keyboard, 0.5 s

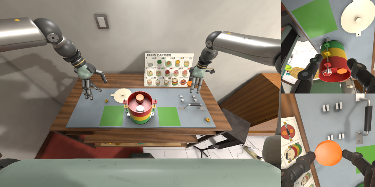R 377 512 500, 0 100 2, -7 2 -100, 48, tips 0 -33 145, 23 89 140, 0 32 146, -23 89 139. L -237 417 378, 36 93 -10, 42 -6 90, 45, tips 0 44 145, 23 -92 137, 0 -18 157, -23 -92 137. Base. Head 0 52. Camera 699, 0 79 61, 100 0 0

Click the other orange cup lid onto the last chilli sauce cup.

R> a84 r85 s50 q19 x15
